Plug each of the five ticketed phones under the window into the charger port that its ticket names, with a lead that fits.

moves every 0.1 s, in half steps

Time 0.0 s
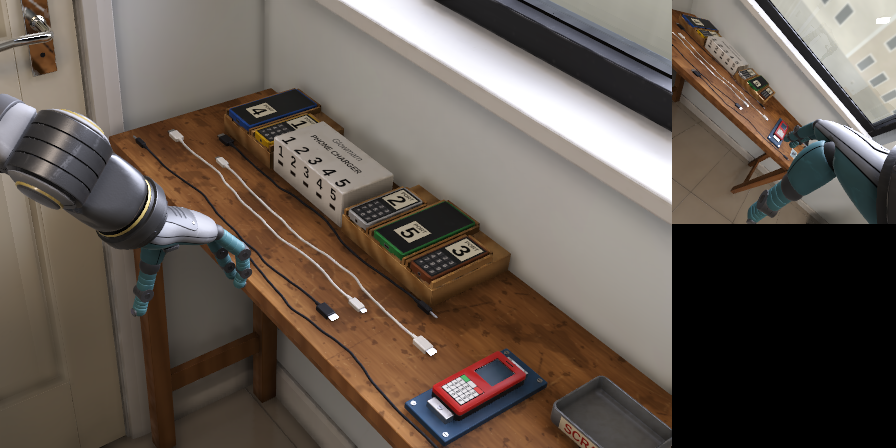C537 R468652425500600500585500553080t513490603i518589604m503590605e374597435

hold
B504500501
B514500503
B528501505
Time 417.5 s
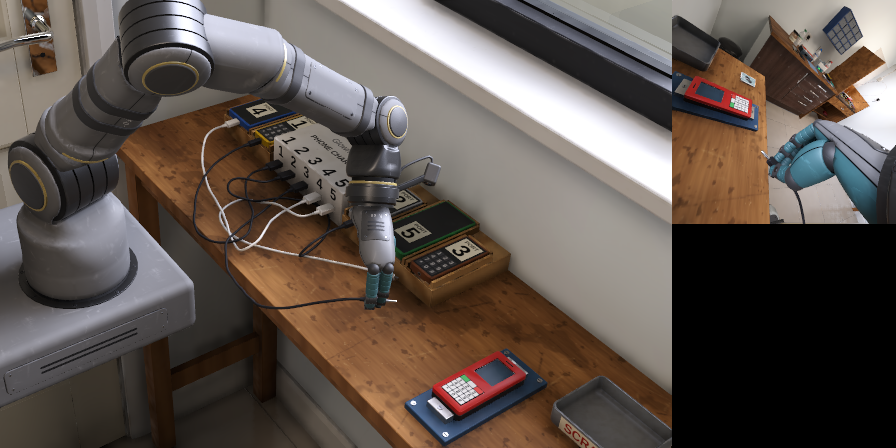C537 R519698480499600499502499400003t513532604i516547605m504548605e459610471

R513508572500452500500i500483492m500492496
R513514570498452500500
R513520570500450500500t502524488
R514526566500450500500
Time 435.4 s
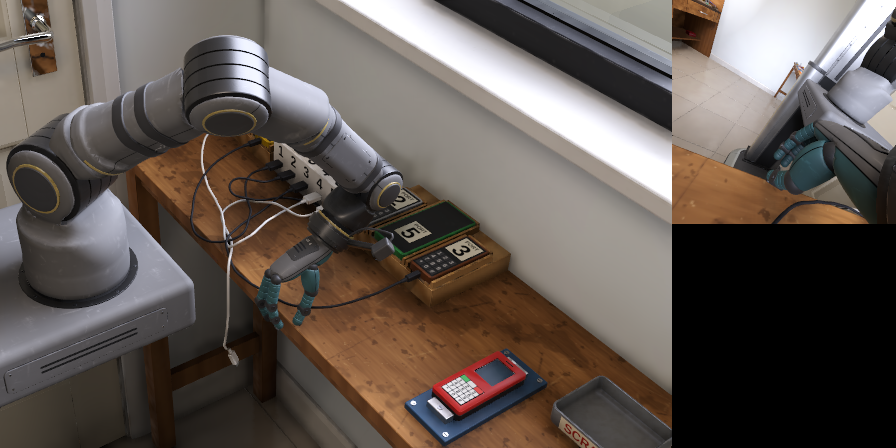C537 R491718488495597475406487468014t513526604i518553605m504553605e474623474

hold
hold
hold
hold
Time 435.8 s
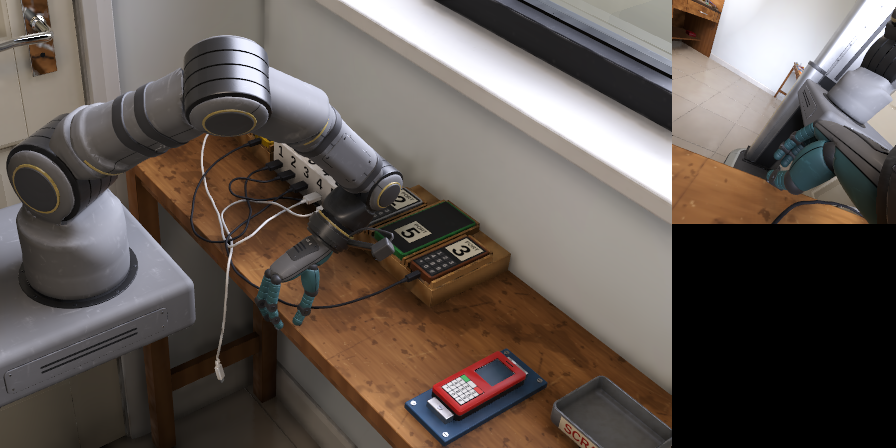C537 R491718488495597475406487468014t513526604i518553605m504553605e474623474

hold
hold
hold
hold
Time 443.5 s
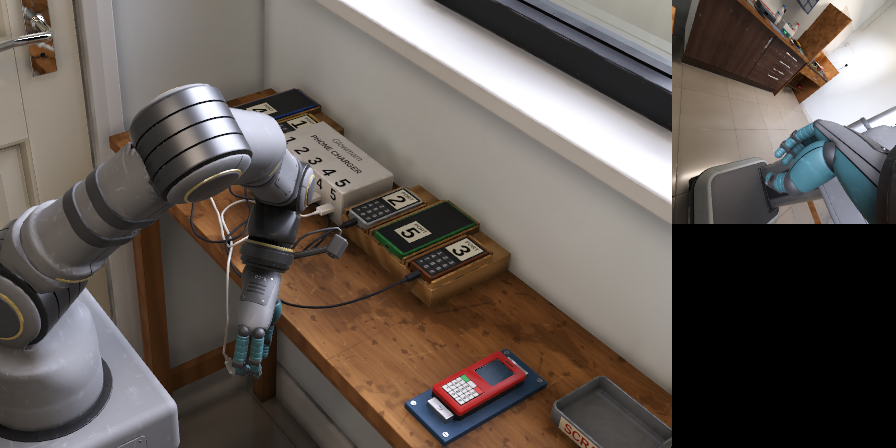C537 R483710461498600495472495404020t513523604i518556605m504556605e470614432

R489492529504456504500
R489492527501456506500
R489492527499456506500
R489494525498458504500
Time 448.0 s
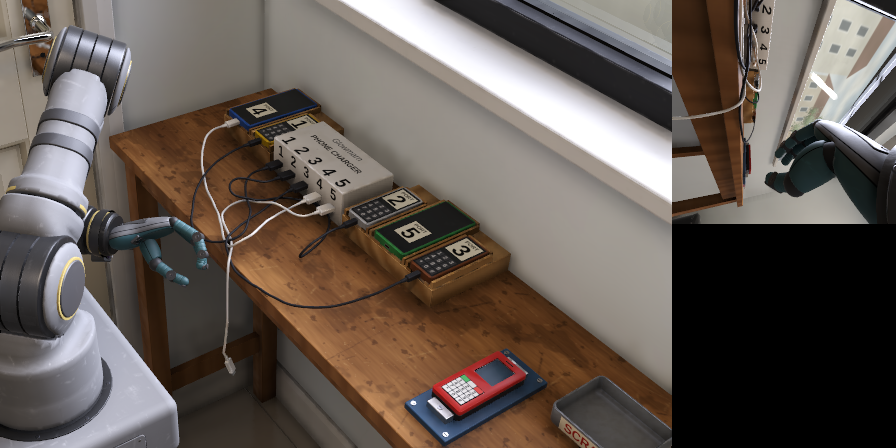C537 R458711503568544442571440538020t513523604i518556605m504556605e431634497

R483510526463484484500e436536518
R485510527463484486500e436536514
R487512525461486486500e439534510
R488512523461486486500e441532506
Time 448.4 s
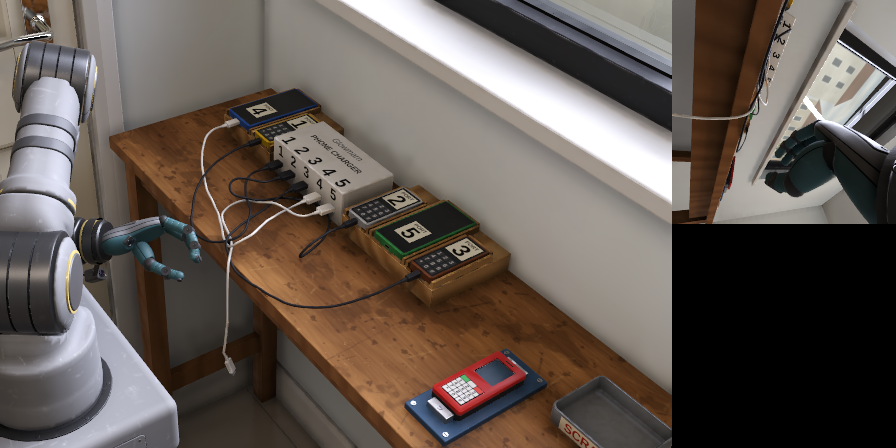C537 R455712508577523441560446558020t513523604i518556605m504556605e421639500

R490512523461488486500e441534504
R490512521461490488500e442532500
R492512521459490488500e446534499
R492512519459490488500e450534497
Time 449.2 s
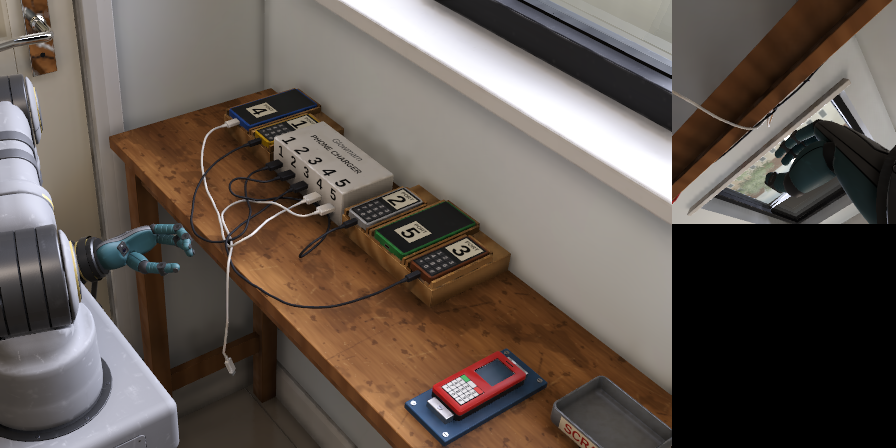C537 R452715515584485448546472584020t513523604i518556605m504556605e403650499

R496512516461492488500e457532488
R496512516463492488500e457532486
R499510514465492488500e465522486
R499506510471494491500e473520489
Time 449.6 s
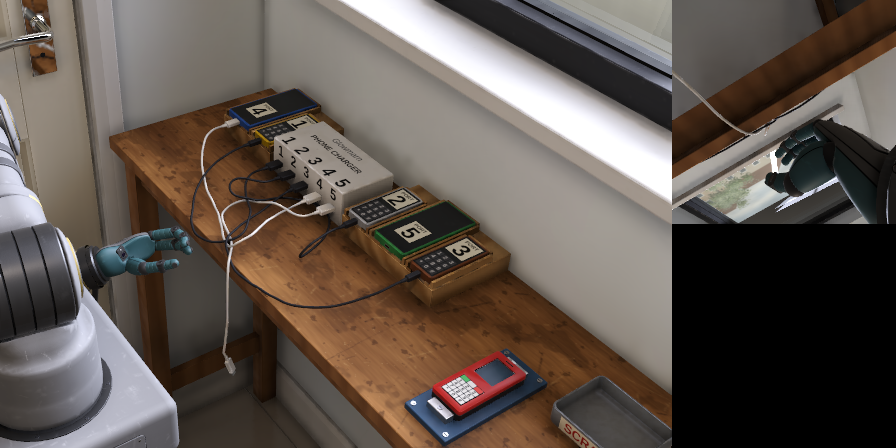C537 R451716518585468457541487590020t513523604i518556605m504556605e397655497

R499504506480496494500e488508495
hold
R502500502496498500500
R502500500
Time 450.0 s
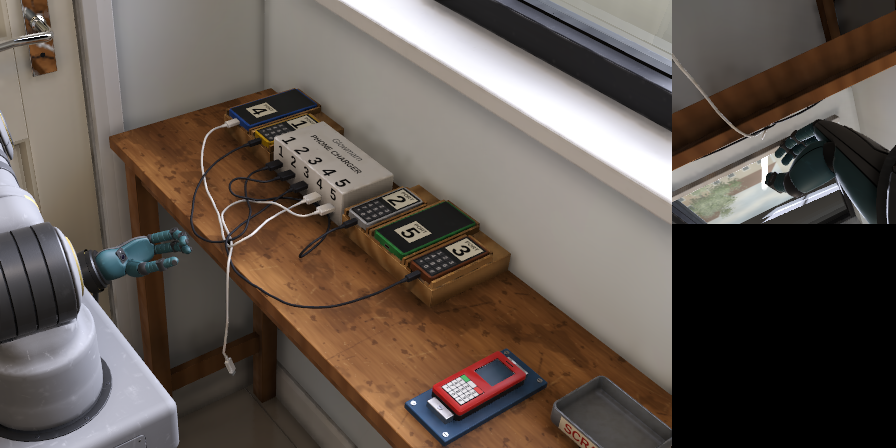C537 R451717519584462462539494592020t513523604i518556605m504556605e395657496

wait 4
R504500498
hold
hold
R502502498
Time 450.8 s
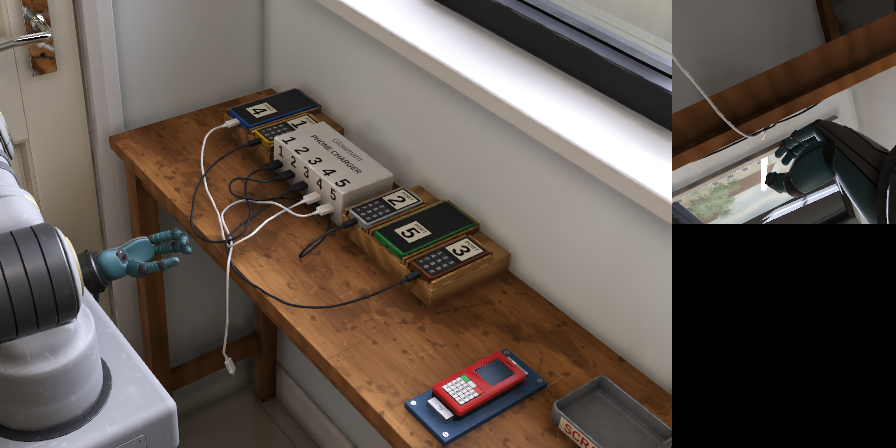C537 R451717519585463462539494592020t513523604i518556605m504556605e395657496

R502508498e496508498
R502520500e496520498
R502532500e500534500
R502544500e500546500
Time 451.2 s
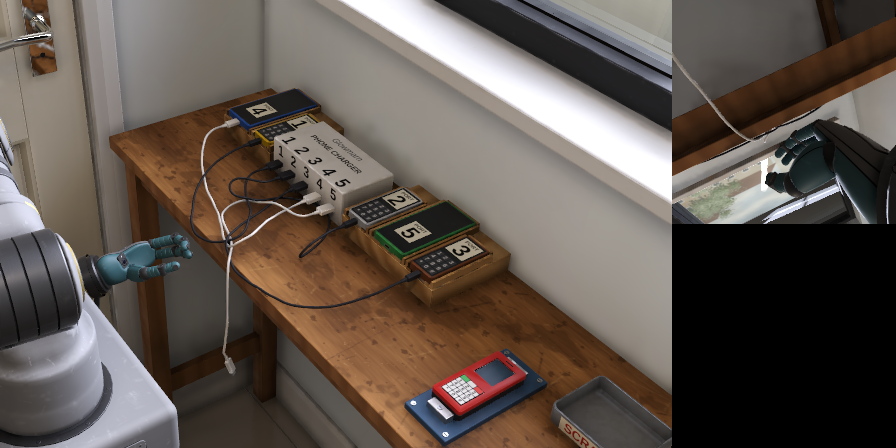C537 R451719519585463462539495592020t513523604i518556605m504556605e395659496

R502558498e502558500
R502568498e500568500
R502568500e500570500
R502566500e500568500
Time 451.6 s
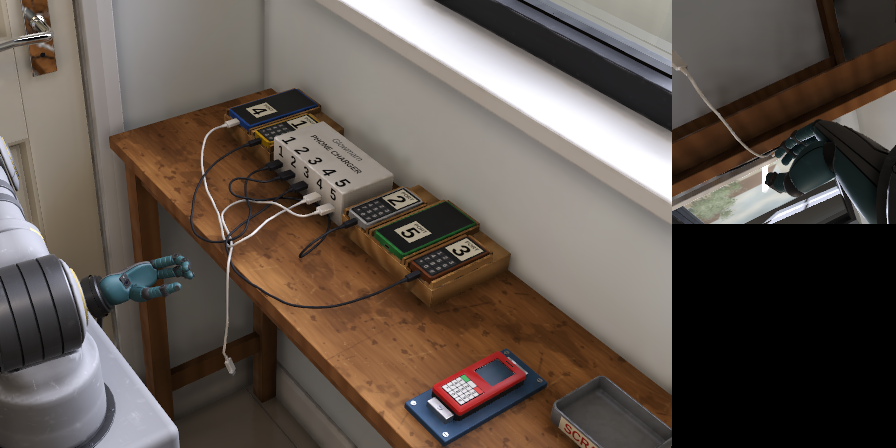C537 R451730519585462462539495592020t513523604i518556605m504556605e395670496

R500564500e500566500
R500562500e500562500
R502560500e500560500
R502556498e500556500
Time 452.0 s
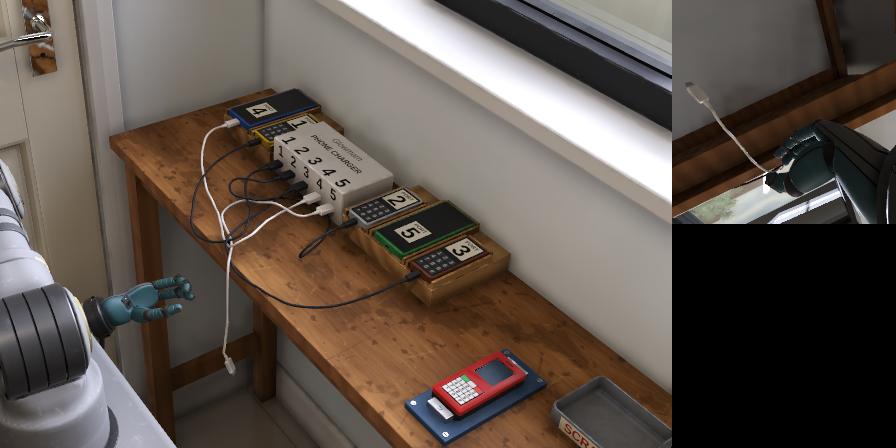C537 R451740519585463462539494592020t513523604i518556605m504556605e395680497

R502552498e500552500
R502550498e500550500
R502548500e500550500
R502550500e500552500
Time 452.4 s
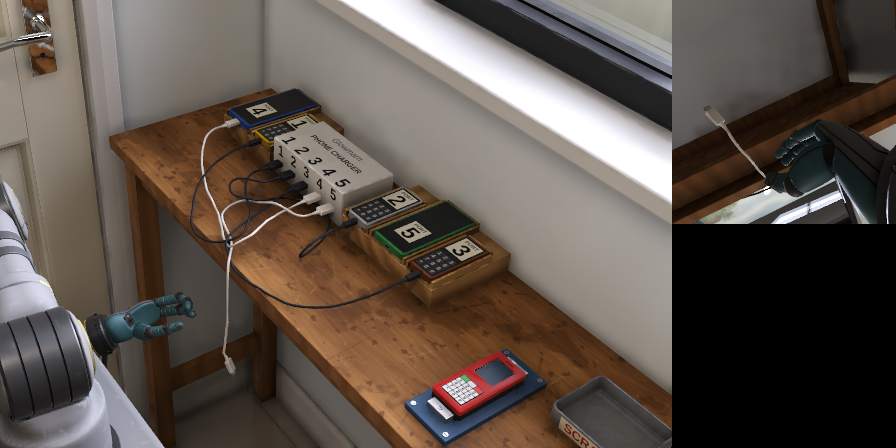C537 R451748519585462462539494592020t513523604i518556605m504556605e395689497

R502552500e500554500
R500554498e500554500
R500552498e500554500
R500556500e500556500
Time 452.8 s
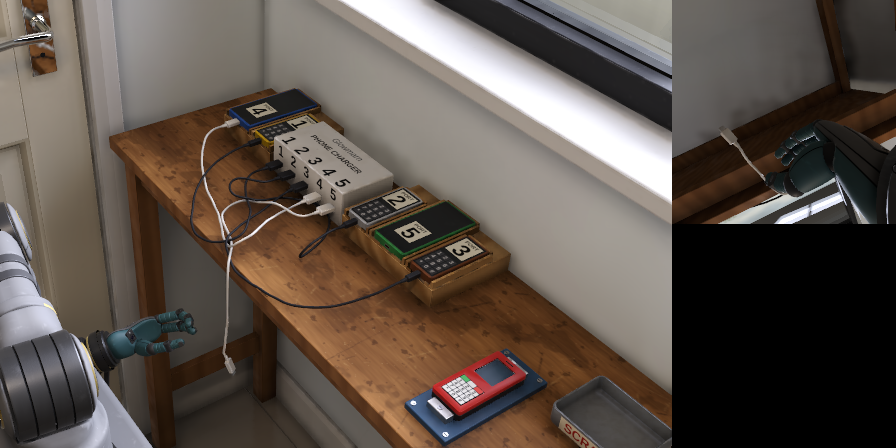C537 R451758519585462462539494592020t513523604i518556605m504556605e395697497

R502554500e500556500
R502556500e500558500
R502554500e500556500
R502548500e500550500
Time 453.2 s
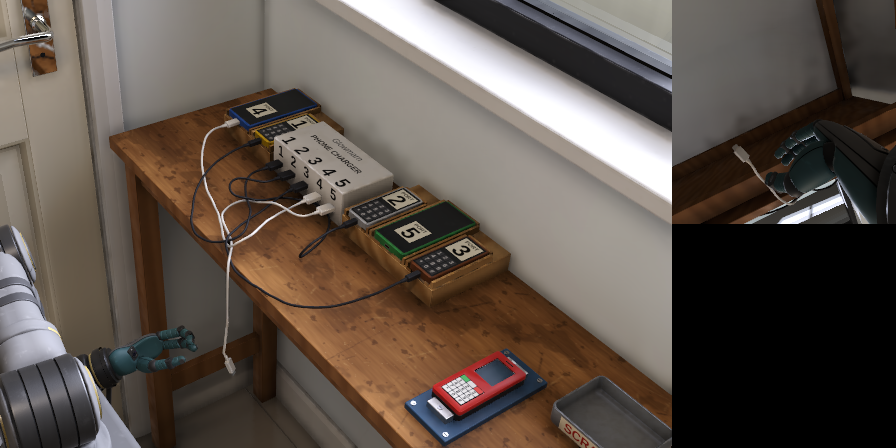C537 R451767519585462462539494592020t513523604i518556605m504556605e395706497

R502538500e500538498
R502524498
hold
hold
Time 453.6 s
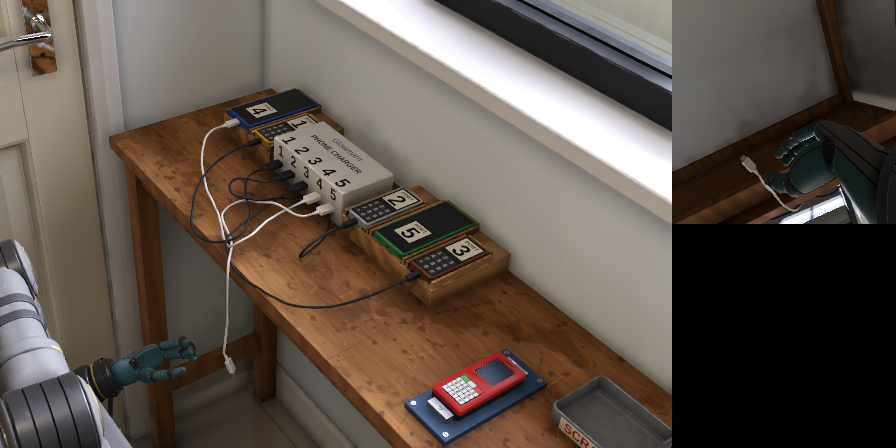C537 R451772519585463462539494592020t513523604i518556605m504556605e395711496

hold
R512498497502498498500
R522496496506494499500
R535494493513486495500
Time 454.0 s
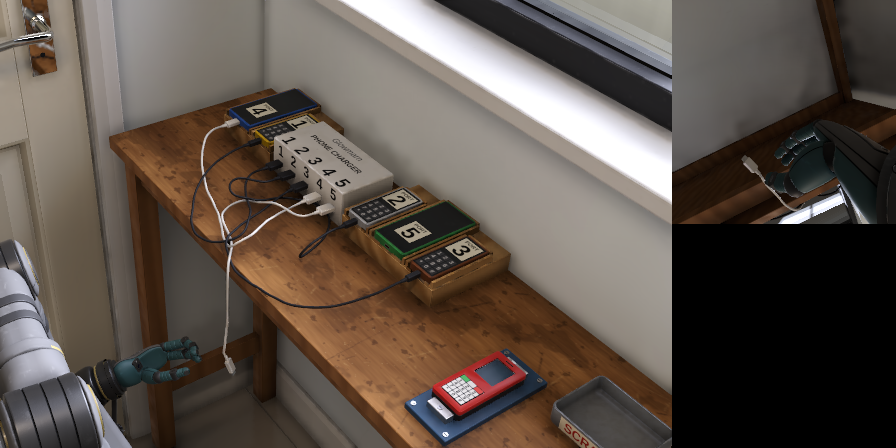C537 R453771519585463463537492593020t513523604i518556605m504556605e395711496

R539492492517480494500
R541490490519476492500
R543488490521476492500
R543488488517480494500
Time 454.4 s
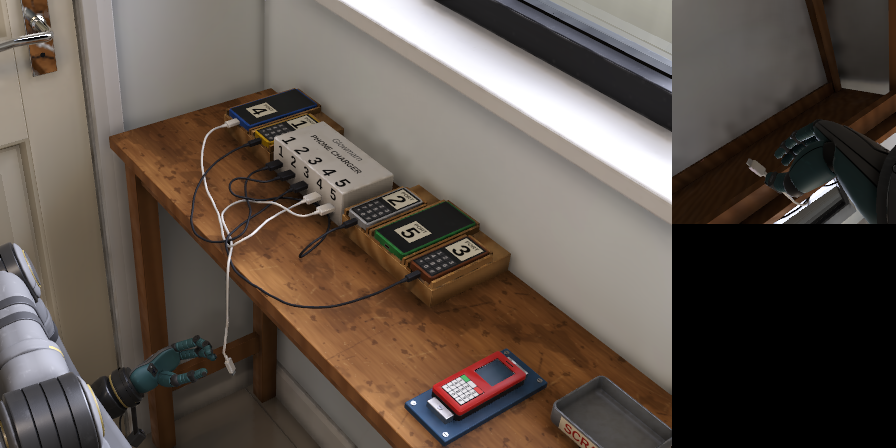C537 R460770518588462470525481595020t513523604i518556605m504556605e395713497

R541486488512486497500
R537488490
R531488491
R523492492
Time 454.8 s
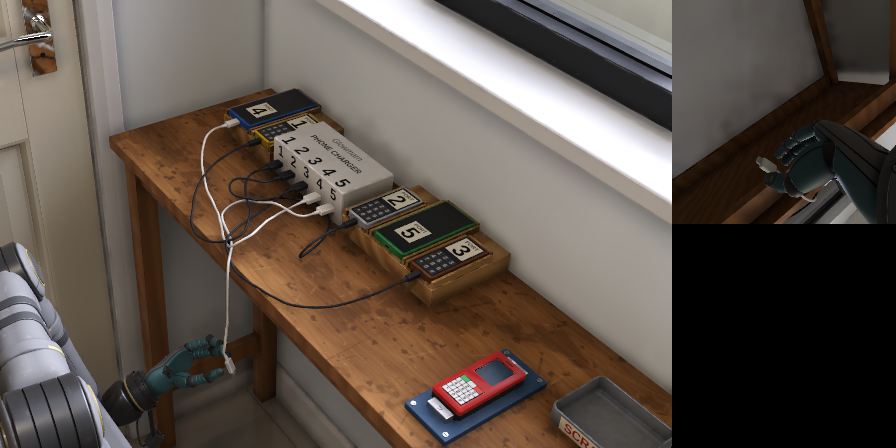C537 R466768516589463472520477595020t513523604i518556605m504556605e396713497

R519494494
hold
hold
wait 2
R502496498502500502500
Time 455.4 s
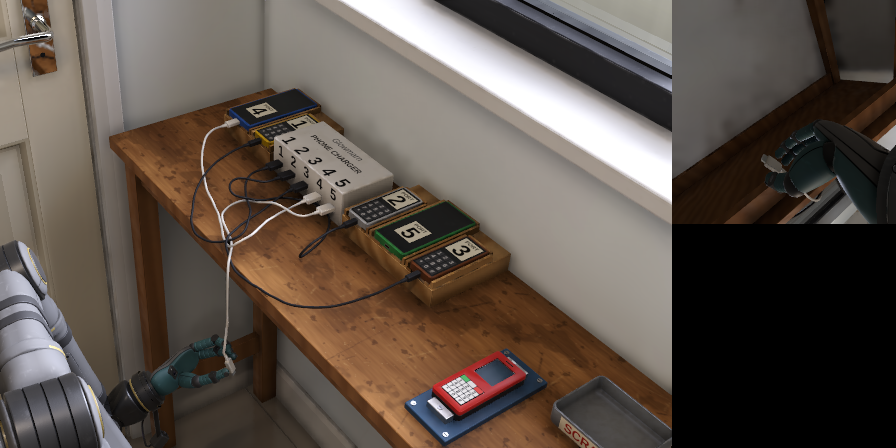C537 R467767515589463472520477595020t513523604i518556605m504556605e397713498

R502496498502500504500t500502500i500499500m500499500
Rt501508498i500496499m500498499
Rt500501500i500499500m500499500
Rt501508498i499495499m500497499
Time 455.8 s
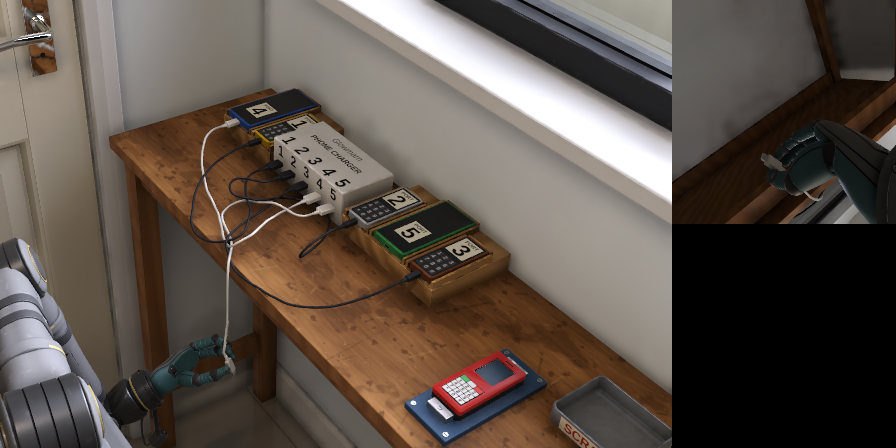C537 R467767515589464472521477595014t513527604i518553605m504554605e397712498

Rt501516494i499490496m500494498
Rt500501501i500498501m500497501
R502498500t500495502i500503501m500502501
Rt502515494i500490496m500496498
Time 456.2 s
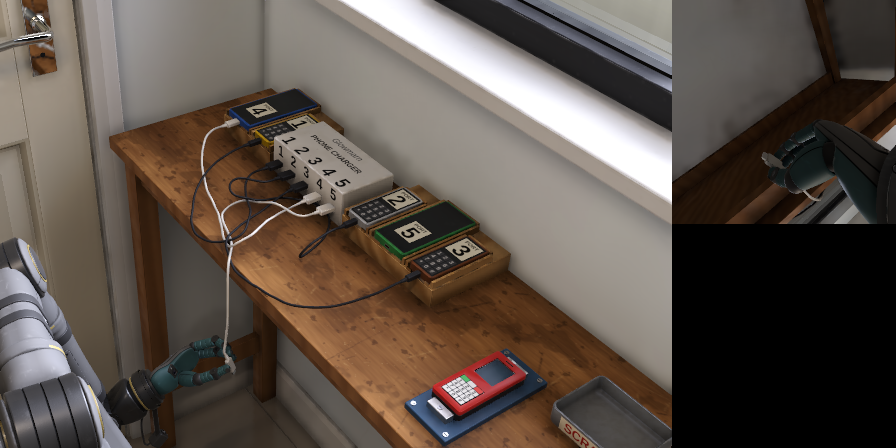C537 R467767515589464472521477595011t513528604i518552605m504552605e397712498

Rt505536478i499475487m500486493
Rt508544467i499468481m501482491
Rt508541468
hold
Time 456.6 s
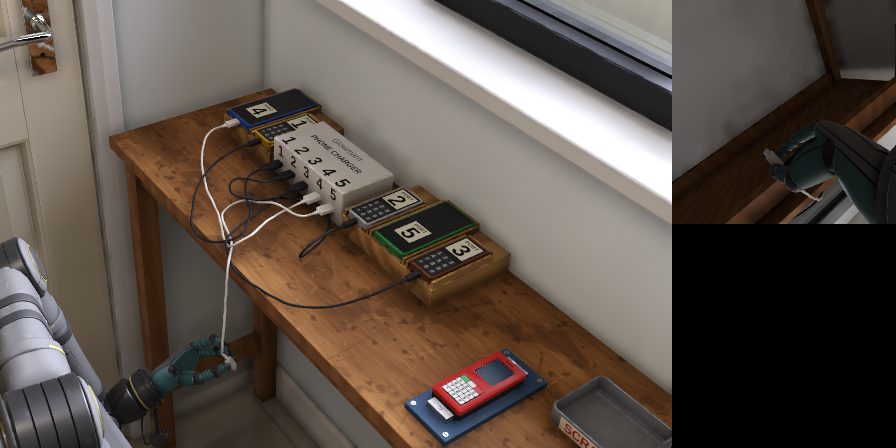C537 R468767515589464472521477595003t515533602i517551605m500547603e397712498

Rt506541468i499467480m504486493
Rt504538471i499467481m504488494
Rt502534477i499469484m503490496
Rt499529482i499471486m500491496
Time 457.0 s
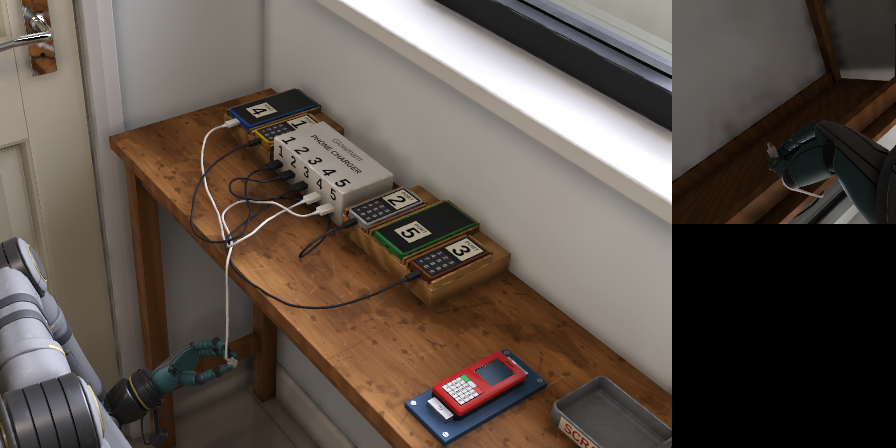C537 R468767515589464472521477595000t521537601i518554606m505545603e397712498

Rt496523488i499475489m499494497
Rt495516493i499479492m500496498
Rt495511496i500483494m501498499
Rt495508498i501486496m500499500
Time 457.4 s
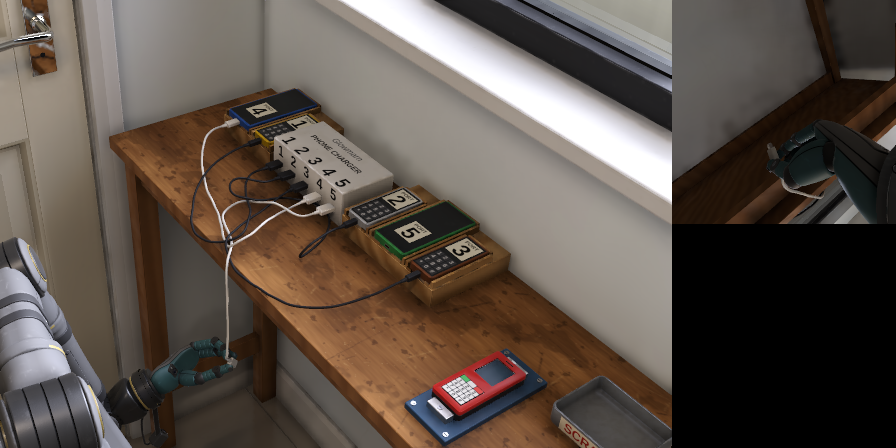C537 R468767515589464472521477595002t519534603i517553606m504545603e397712498

Rt495506498i500489497m500500501
Rt496505499i500491498m500500501
Rt497505498i499493498m500501500
Rt498504499i499494499
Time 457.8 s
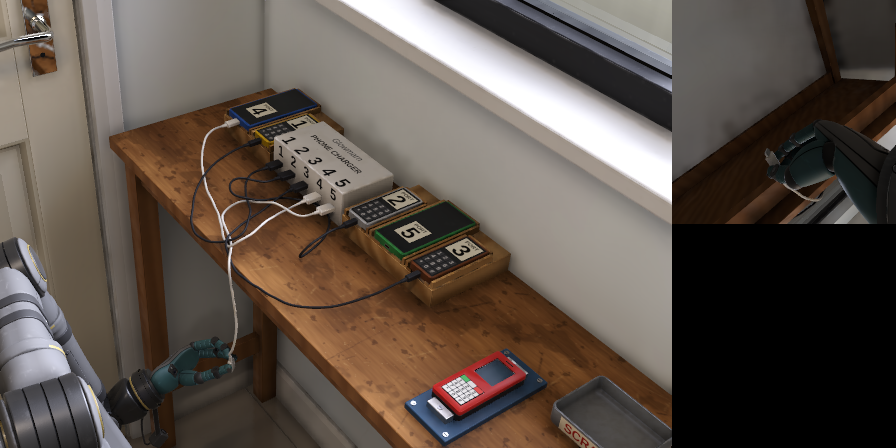C537 R468767515589464472521477595006t515530605i518551606m503547605e397712498

Rt499504499i499495499
Rt500503499i500496499
Rt500502499i500499499
Rt501500500i500501500
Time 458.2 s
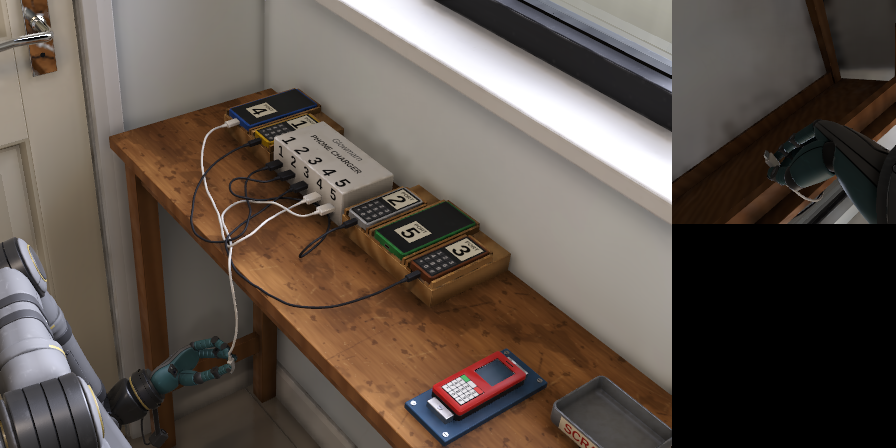C537 R468767515589464472521477595007t513529605i518551606m503547604e397712498

Rt500499500i500502500m500501500
Rt500498500i500502500m500503500
Rt500498500i500502500
Rt500496500i500504500m500505501
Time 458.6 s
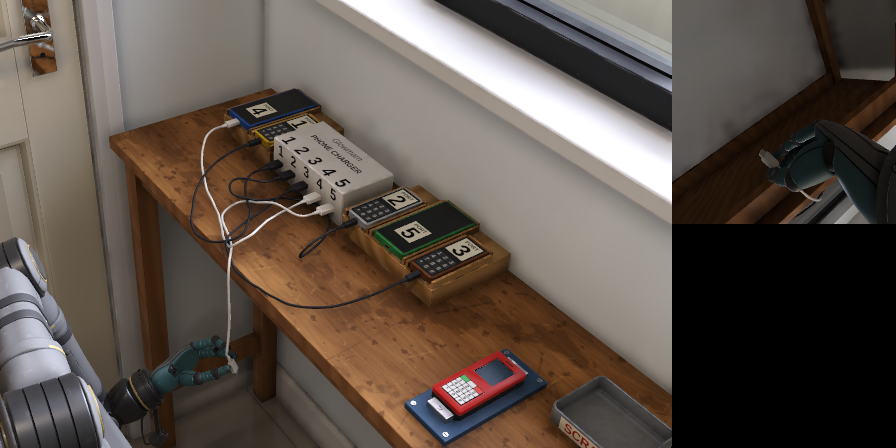C537 R468767515589464472521477595011t514528605i518553606m503549604e397712498

Rt500495500i500504500m500507501
hold
Rt499497500i500501499
hold
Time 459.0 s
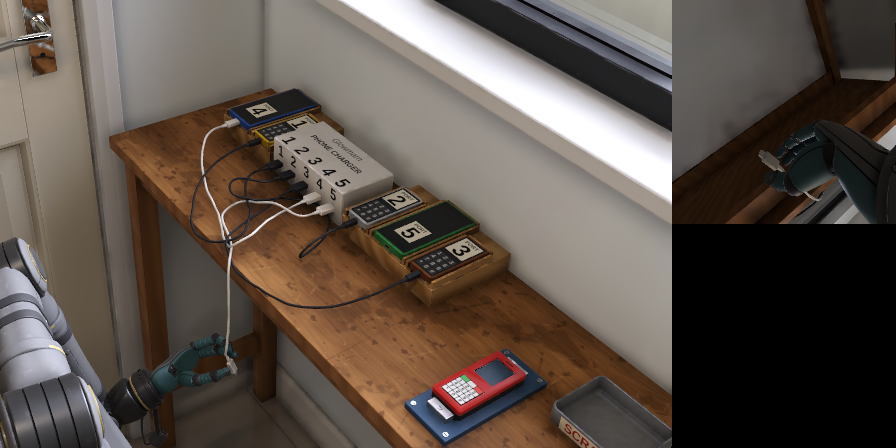C537 R468767515589464472521477595021t513523605i518557605m503556605e397712498

hold
hold
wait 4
R500500500494502503500
R502502500483506506500
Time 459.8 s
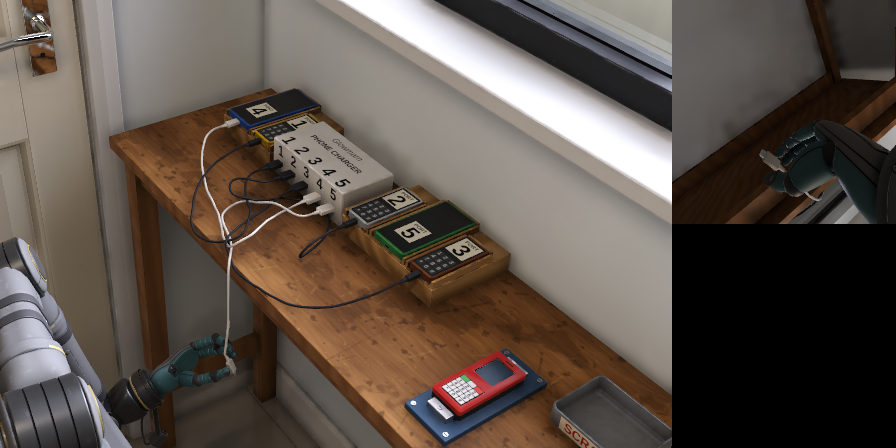C537 R468767515589465472521478595022t513522605i518557605m503556605e397711497

R502502498477508510500
R504502498473508509500
R502502498479506508500
hold
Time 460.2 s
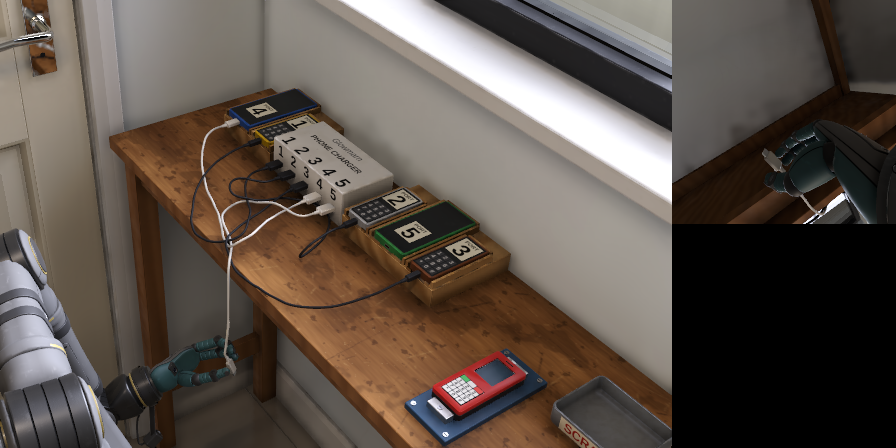C537 R468767515590465473525491596022t513522605i518557605m503556605e398707497

hold
R502500500
hold
hold
R502500500502498502500
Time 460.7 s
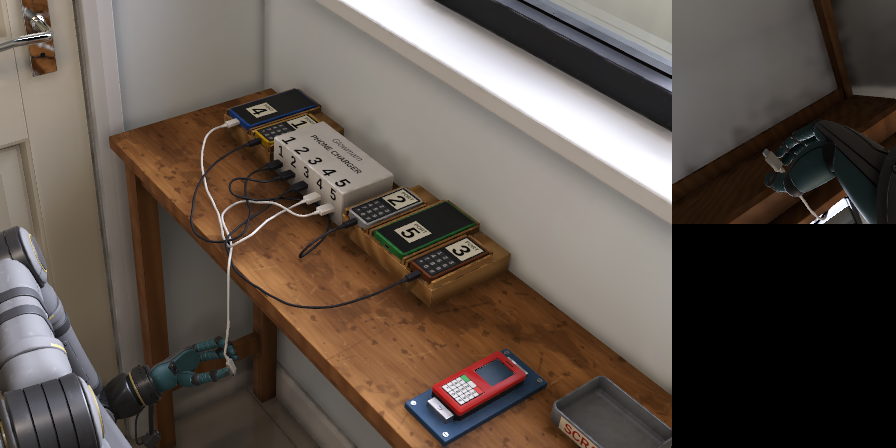C537 R468767515590465473526494596022t513522605i518557605m503556605e398707497

R502502500504494504500t500503500i500498500m500498500
Rt500507498i500497499m500498499
R502502500t502519494i499489497m500494498
Rt500504499i500499500m500499500
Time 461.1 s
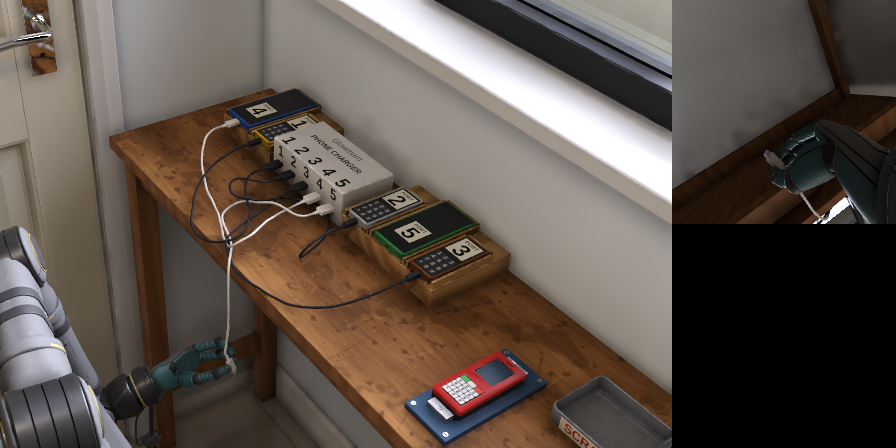C537 R468768516591467475524493597009t513531603i517552604m503553604e398706497

Rt501511496i500493498m500496499
Rt502517493i500487495m500494497
Rt502514495i499489496m500495498
Rt501509497i499492498
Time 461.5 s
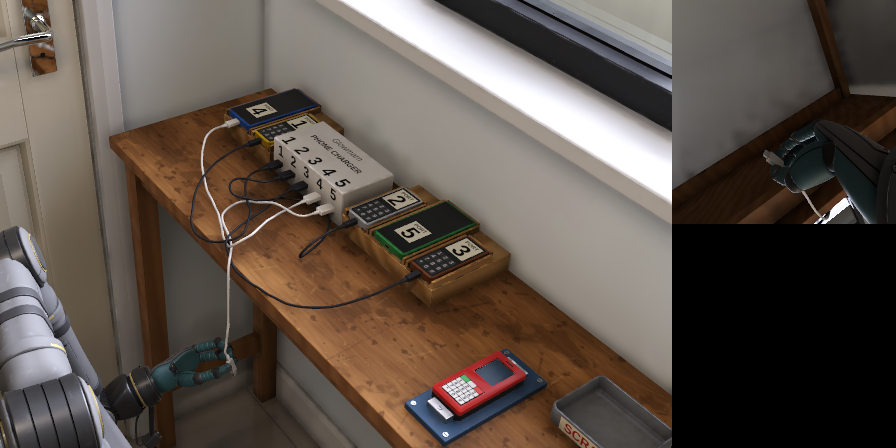C537 R468768516591467475524493597007t513532602i518552604m503551604e398707497

Rt501506498i499495499m501498500
Rt502518492i500487495m501494498
Rt505531481i499477489m501489495
Rt504527485i499480491m500490496
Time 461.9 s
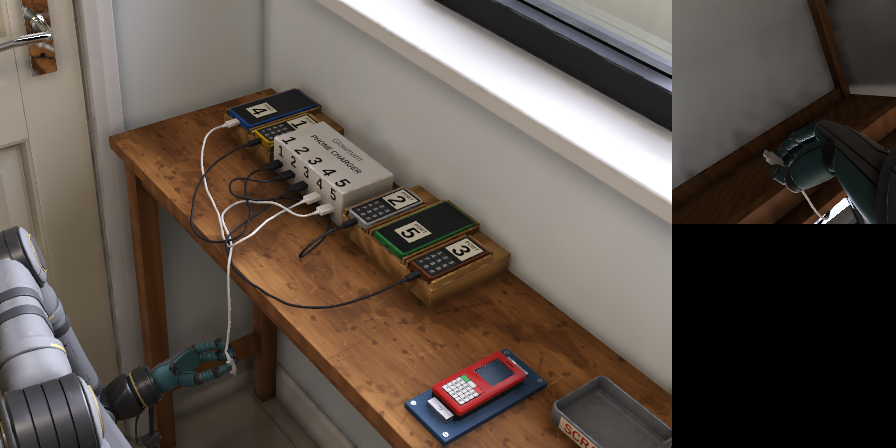C537 R468768516591467475524493597005t513534602i519552604m504551604e398707497

hold
Rt504526486
Rt504524487i499481492
Rt503522490i500483494m501492497
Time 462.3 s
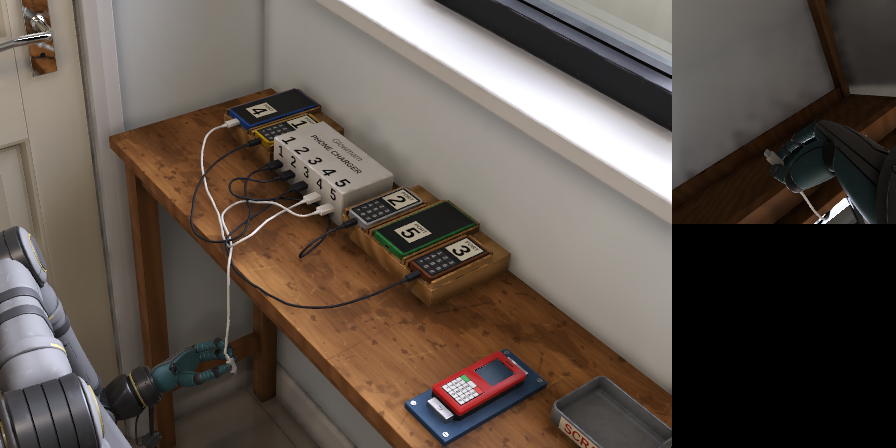C537 R468768516591467475524493597005t513533602i514552604m503550604e398707497

Rt503519492i501485495m501493498
Rt501517493i502486495m501494498
Rt501514495i500487496m501494498
R500498500t500508498i501492498m501497499
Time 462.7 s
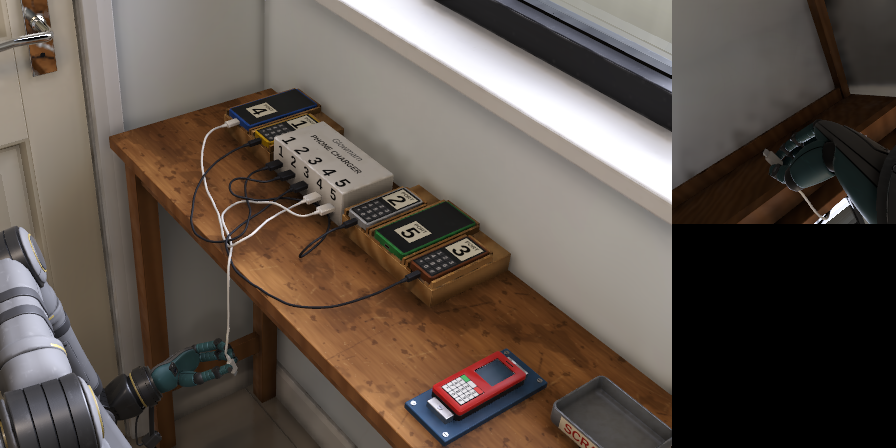C537 R468768516591467475524493597006t514532604i517552605m503550605e398707497

R496496502506502503500t500505498i501494498m500498499
R492492501512502505500t500505499i500495499
R483486504519504508500t500504499i500497499m500498499
R480482504527506509500t500503500m500499500
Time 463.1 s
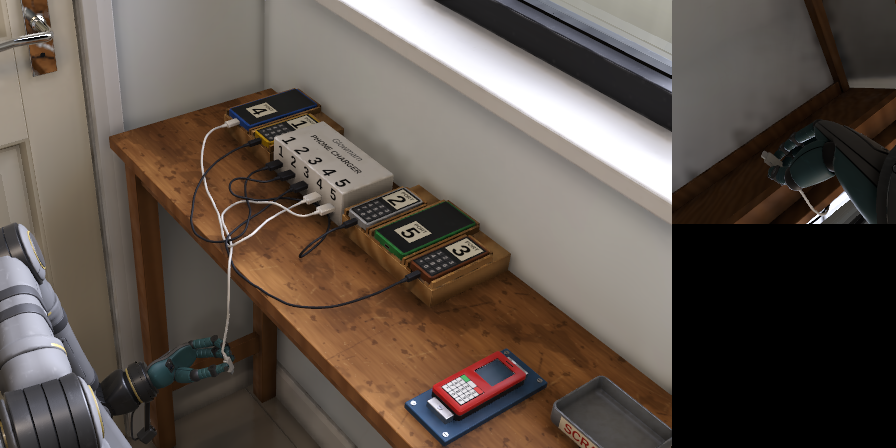C537 R466767516592472472526487596008t513530604i518551605m503550605e398705497

R475478506533508509500t500503499
R473476507537508512500
R471474507537508512500t500503499i500498500
R471472507537508512500t500502499e493468487
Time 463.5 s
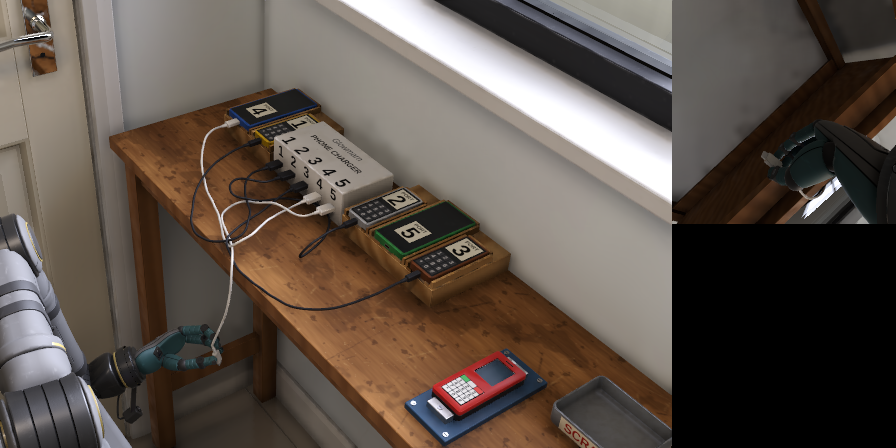C537 R462763517592484463531470590008t513530604i518551605m503550605e398700496

R471472507537510514500i500499500
R473472507537510514500
R473472507537510516500t500502500
R475472508536510518500
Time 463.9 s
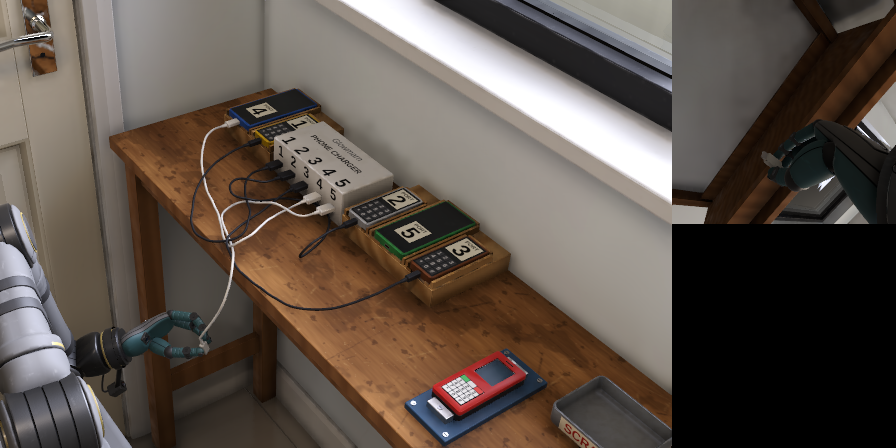C537 R457760518590498457538456582009t513529604i518551605m503550605e398694494

R475470510534510517500
R477470510534510519500
R477470510534512519500
R477470510534512521500m501500500
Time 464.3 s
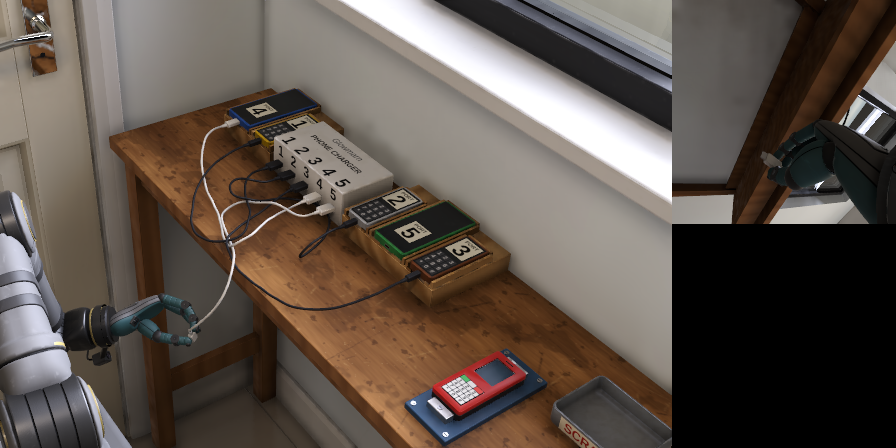C537 R453755519586519453549445568009t513529605i518551605m503550605e399687491

R479470510532512521500
R479470510532510521500
R481470508532510521500m499499500
R481470508530510519500
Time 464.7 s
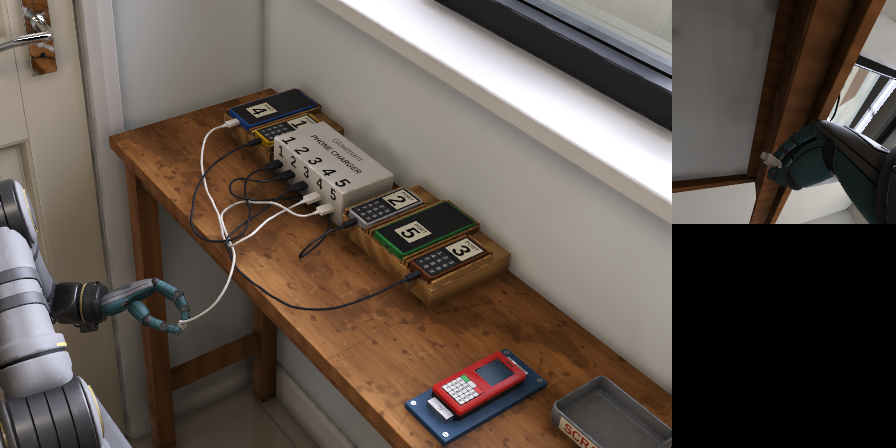C537 R449752521581535453558441556009t513529605i518551605m504551606e401680488

R485474507524510516500
R487480505519508512500
R494488503511504507500
R498494502506502505500
